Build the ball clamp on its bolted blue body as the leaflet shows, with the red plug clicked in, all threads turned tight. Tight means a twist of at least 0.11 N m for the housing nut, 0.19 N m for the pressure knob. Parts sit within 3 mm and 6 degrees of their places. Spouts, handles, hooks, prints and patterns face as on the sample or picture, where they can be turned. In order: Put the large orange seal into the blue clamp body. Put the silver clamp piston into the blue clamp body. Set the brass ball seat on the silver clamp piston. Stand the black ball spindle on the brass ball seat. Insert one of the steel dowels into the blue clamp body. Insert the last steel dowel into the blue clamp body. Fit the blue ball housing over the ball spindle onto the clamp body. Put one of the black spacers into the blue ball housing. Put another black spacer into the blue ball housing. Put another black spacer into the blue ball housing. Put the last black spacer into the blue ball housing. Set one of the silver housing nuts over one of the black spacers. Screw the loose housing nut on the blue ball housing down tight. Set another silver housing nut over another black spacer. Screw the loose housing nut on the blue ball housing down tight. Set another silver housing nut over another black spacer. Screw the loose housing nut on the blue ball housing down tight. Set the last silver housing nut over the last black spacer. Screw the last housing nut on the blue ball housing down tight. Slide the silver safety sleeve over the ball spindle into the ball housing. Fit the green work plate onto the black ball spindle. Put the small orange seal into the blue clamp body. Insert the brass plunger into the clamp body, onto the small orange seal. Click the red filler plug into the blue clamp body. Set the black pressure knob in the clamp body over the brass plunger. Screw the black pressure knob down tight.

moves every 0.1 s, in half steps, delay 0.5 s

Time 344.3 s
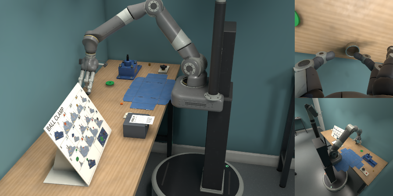C527 R410719721488599501490500401058t500460666i530624657m500541671r470624657e509606730

R500500500
hold
hold
hold
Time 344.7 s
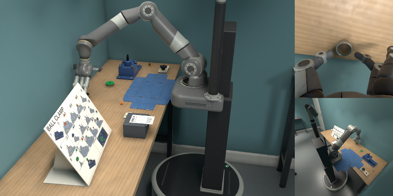C527 R405723713490600501488500401064t500455671i530624657m500543672r470624657e501612726

R500514500
R499530498
R499538498
R500538500
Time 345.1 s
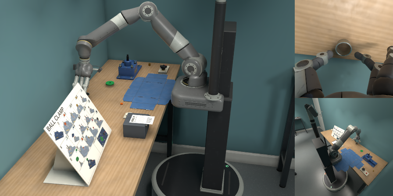C527 R405723713490600501488500401064t500456670i530624657m500543672r470624657e500612726

R500532500
R500526500
R502516499
hold
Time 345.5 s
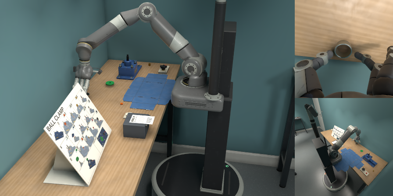C527 R405727713490600501488500401064t500456670i530624657m500543672r470624657e499613727

R500500500
hold
hold
Rt500504495m500495493
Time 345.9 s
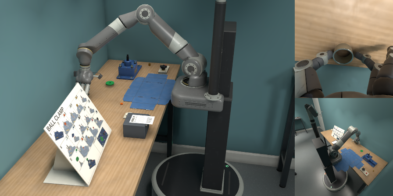C527 R405734713490600501488500401064t500456670i530624657m500543672r470624657e497616727

Rt500505492
Rm500495493
Rt500499501m500499498
Rt500501504i500498502m500494500r500498502
Rt500506504i500494505m500488499r500493506
Rt500510501i500493506m500484497
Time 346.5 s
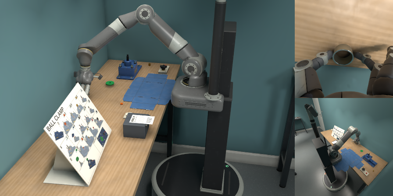C527 R405734713490600501488500401062t500456669i530624657m500541671r470624657e496616727

Rt500510499i500492506r500492506
Rt500511495i500492506m500485493r500492506
Ri500492506r500492506
Ri500492505m500485494r500492505
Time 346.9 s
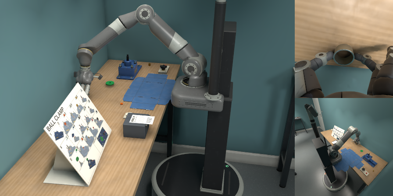C527 R405734713490600501488500401056t500458665i530624657m500538665r470624657e496616727

Ri500492505r500492505
Ri500492505r500492505
Ri500492505r500492505
Ri500492505r500492504
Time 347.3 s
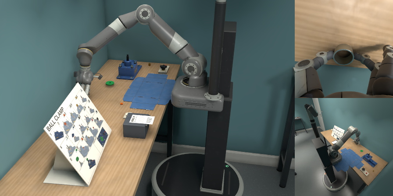C527 R405734713490600501488500401053t500460668i530615664m500536666r470615665e496616727

Ri500492504r500495502
hold
R500490500m500486496r500496501
R500474500i500496502
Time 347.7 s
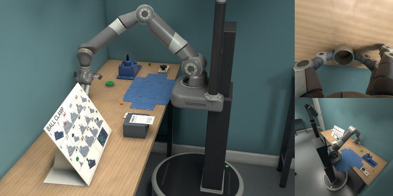C527 R405734713490600501488500401052t500460666i530606670m500536665r470606671e496616727

R500464500
R502466499
R500476500
hold
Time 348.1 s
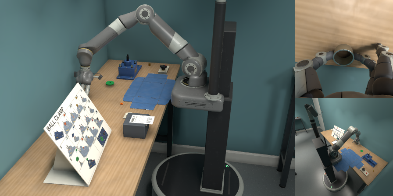C527 R405734713490600501488500401053t500460666i530598675m500536665r470598675e496616727

R501496502
hold
hold
hold
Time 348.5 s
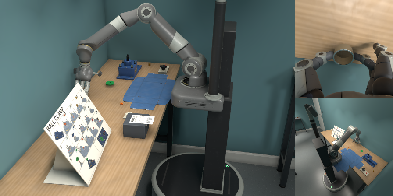C527 R405728713490599501488500401053t500460665i530595677m500536665r470594676e499614727

R503482505
R509464514
R525456535
R540460559
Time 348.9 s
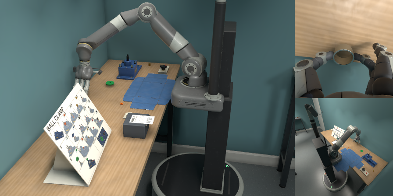C527 R405726713490600501488500401053t500460665i530595677m500536665r470594676e499613726

R548466575500502500500
R552472579
R554474583502502499500
R554474583
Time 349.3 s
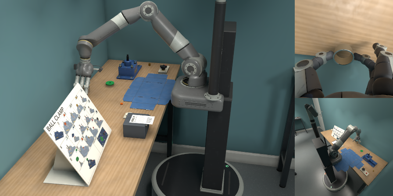C527 R406722715490599501488500401053t500460665i530595677m500536665r470594676e501612727

R554474583499504498500
R554474583
R554472583
R555474580502502499500
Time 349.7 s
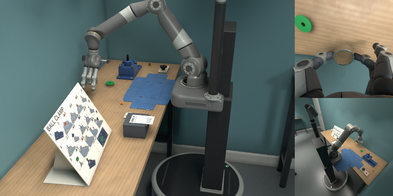C527 R417715731489599501487500401053t500460665i530595677m500536665r470594676e512604731

R553474581
R554474583499502498500
R555474585499504498500
R554474583e535494515
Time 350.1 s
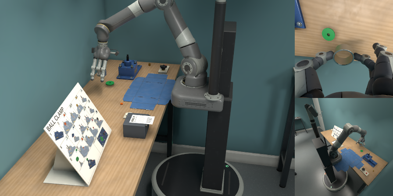C527 R429709750490599501485500401053t500460665i530595677m500536665r470594676e523599734

R553472581
R556474582502502499500
R553474581
R552474579500502500500
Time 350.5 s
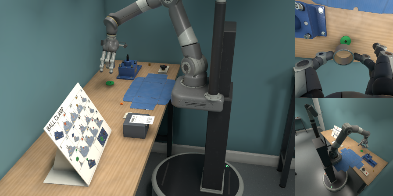C527 R441703768490599501484500401053t500460665i530595677m500536665r470594676e532596736

R551474578500504500500
R546480571
R532502549
R517524527
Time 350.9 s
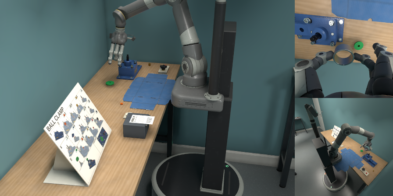C527 R453698786490599502482500402053t500460665i530594677m500536665r470594676e540595739

R507540510
R503546501
R499540498
R499530498
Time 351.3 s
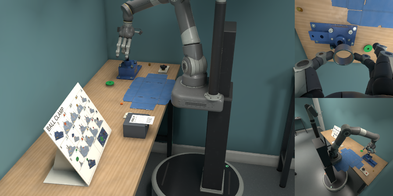C527 R463693802490599502480500402053t500460665i530594677m500536665r470594676e544595742

R500514500
hold
R500498500
hold
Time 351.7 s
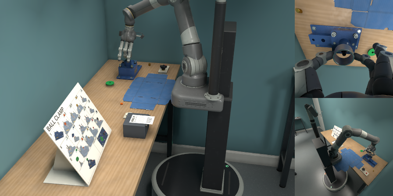C527 R465702805490599502480500402053t500460665i530594677m500536665r470594676e544597745

Rt500511496m500487497
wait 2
R500504500
R501508497
R501510497
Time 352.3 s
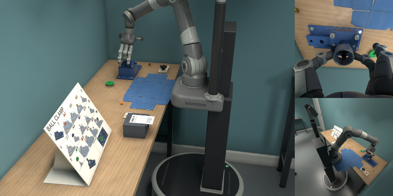C527 R465705805490599502480500402053t500460665i530594677m500536665r470594676e543597747

R500510500
R500514500
R500518500
R502520499
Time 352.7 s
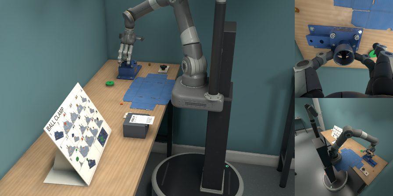C527 R465706805490599502480500402053t500461665i530594677m500537666r470594676e543598747

R502518499
R500518500
R500518500
R500518500
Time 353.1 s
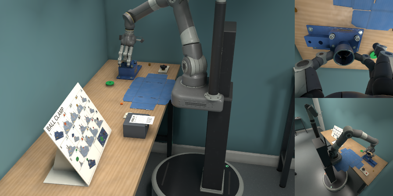C527 R465708804490599502480500402053t500461665i530594677m500537666r470594676e542598748

R499514498
R499508498
hold
hold
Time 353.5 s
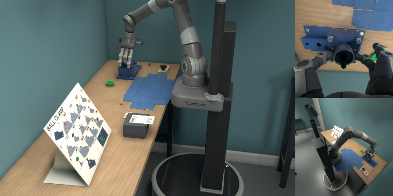C527 R465713804490599502480500402053t500461665i530594677m500537666r470594676e542599749

hold
hold
Rt500505499m500492498
Rt500501500m500499500
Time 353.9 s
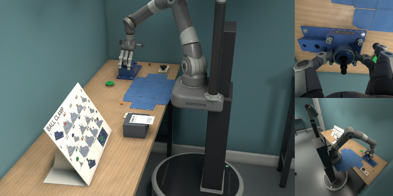C527 R465716805490599502480500402053t500461665i530594677m500537666r470594676e541600750

R500498500t500499502m500501503
R500496500t500497504m500503505
R500496500t500499504m500503505
Rt500498504i500502499r500502499
R500498500t500499502i500510495r500510495
Ri500517491m500501501r500520489
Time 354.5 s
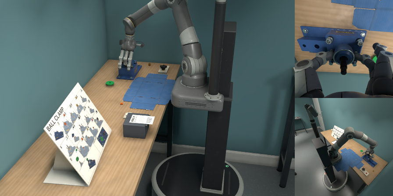C527 R465716804490599502480500402054t500460665i530594677m500537666r470594676e541600750

Rt500500499i500520487
Ri500519487r500518488
R500496500t500499499i500513490r500511492
R500480500i500509493r500509493
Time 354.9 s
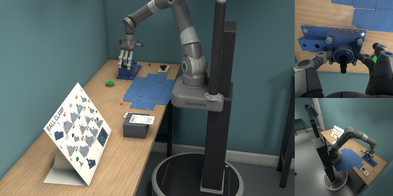C527 R465715804490599502480500402060t500457670i530595677m500541671r470595676e541600750

R499458498t500501497i500504496m500498496r500506495
R487438495499502498500t500502499m500497500r500503497
R470432492499504498500t500506498i500501499m500492499r500498502
R442462480498508496500t500502499i500504496m500499500r500501499
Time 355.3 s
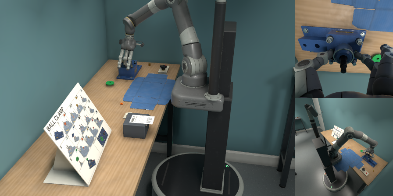C527 R465715804490599502480500402062t500456670i530615665m500542672r470614665e541600750

R421498466498512496500t500504499i500502498m500493497r500498502
R419526445499514494500t500507499i500499501m500489496r500492506
R434534425499514494500t500498499i500505496m500503498r500502499
R454536411500514496500t500499499i500505495m500502500r500502498
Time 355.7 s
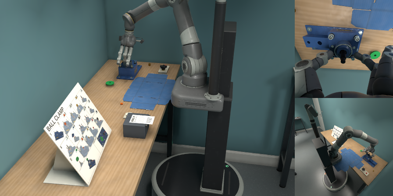C527 R464707804490599502480500402060t500457668i530621660m500540670r470623658e542598747

R466536408498514496500t500495499i500505496m500509500r500506495
R472536405498514496500i500505496e476502482
R476538405497512495500i500503497r500505496
R482542422498510496500t500499500i500503497
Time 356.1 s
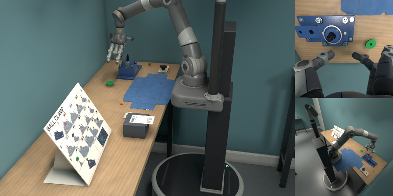C527 R449704797494600502472500404048t500461667i530619662m500533668r470621660e533601747

R486546447497508499500t500499500r500502498
R494544472497504499500
R498534492
R499518498
